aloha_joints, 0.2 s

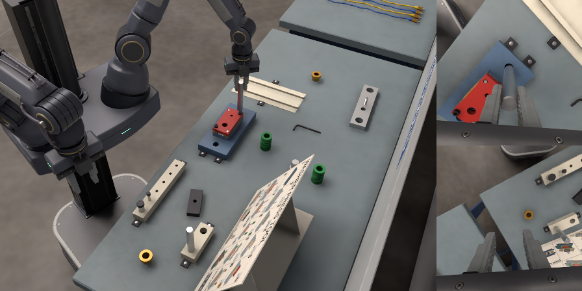R joints -16 19 -5 89 -18 76 17, 459 -196 349, 0 0 -100, 2 100 0, 35. L joints 54 14 7 116 -26 38 -60, 280 470 151, 0 0 -100, 52 85 0, 19. Torso joints 585. Base. Camera 1139 -385 1165, -51 44 -74, 66 75 0
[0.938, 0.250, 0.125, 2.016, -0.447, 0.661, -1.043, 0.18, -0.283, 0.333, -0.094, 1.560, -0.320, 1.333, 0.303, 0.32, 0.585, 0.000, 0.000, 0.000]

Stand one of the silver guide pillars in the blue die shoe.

[0.935, 0.267, 0.118, 2.022, -0.460, 0.640, -1.030, 0.00, -0.282, 0.333, -0.094, 1.560, -0.320, 1.332, 0.303, 0.32, 0.585, 0.000, 0.000, 0.000]
